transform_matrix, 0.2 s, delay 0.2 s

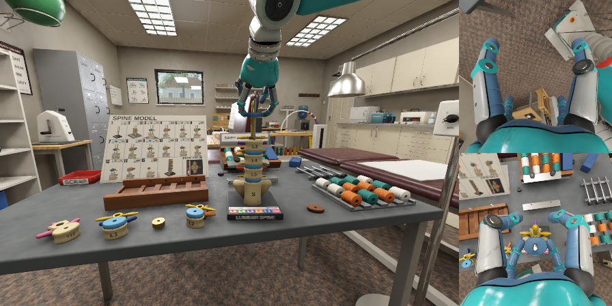R 544 -305 282, 63 -29 -72, -76 -43 -49, 56, tips 0 -35 123, 34 0 123, 0 35 123, -35 0 123. L 361 259 307, 0 0 -100, 0 -100 0, 126, tips 0 73 123, 73 0 123, 0 -73 123, -73 0 123. Base. Head -27 11. Camera 161 -42 248, 88 -44 -19, -45 -89 0
right matrix: 0.170 -0.758 0.630 0.544 -0.853 -0.433 -0.291 -0.305 0.493 -0.488 -0.720 0.282; gripper: 0.056; thumb: 0.000 -0.035 0.123; index: 0.034 0.000 0.123; middle: 0.000 0.035 0.123; ring: -0.035 0.000 0.123
left matrix: 1.000 0.000 -0.002 0.361 0.000 -1.000 0.000 0.259 -0.002 0.000 -1.000 0.307; gripper: 0.126; thumb: 0.000 0.073 0.123; index: 0.073 0.000 0.123; middle: 0.000 -0.073 0.123; ring: -0.073 0.000 0.123
base: 0.000 0.000 0.000
head: -0.466 0.193

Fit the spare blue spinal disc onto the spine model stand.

right matrix: 0.170 -0.758 0.630 0.545 -0.854 -0.433 -0.290 -0.305 0.492 -0.488 -0.721 0.237; gripper: 0.042; index: 0.035 0.000 0.123; middle: 0.000 0.028 0.122; ring: -0.029 0.000 0.122
left matrix: 1.000 0.000 -0.001 0.361 0.000 -1.000 0.000 0.259 -0.001 0.000 -1.000 0.308
head: -0.466 0.195
